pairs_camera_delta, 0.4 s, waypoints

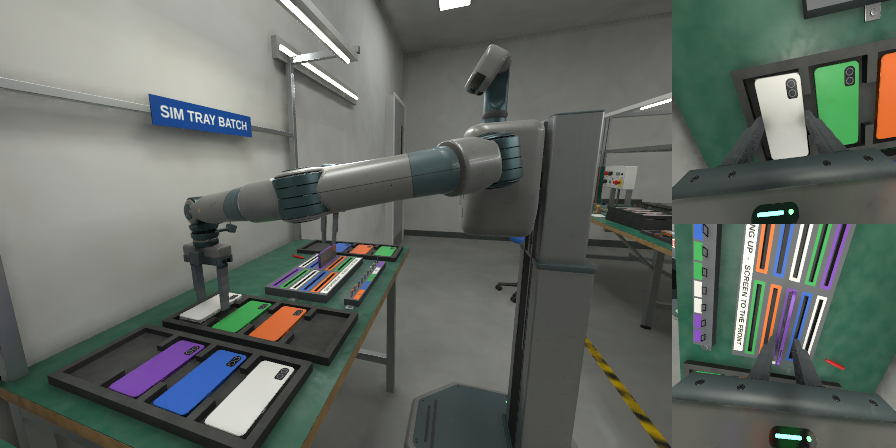R -27 62 1176, -3 98 18, -96 -9 28, 30. L -340 217 828, 3 98 19, 92 5 -40, 75. Base. Camera 1193, -2 -98 -19

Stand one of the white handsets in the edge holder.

R: position x=-27 y=-36 z=-112 rotation rx=-1.1 ry=-29.0 rz=+15.9 | L: position x=+74 y=-67 z=+37 rotation rx=-0.3 ry=-9.8 rz=-19.1 grip=-10 | base forward=+0 left=+0 turn_left=+0.0
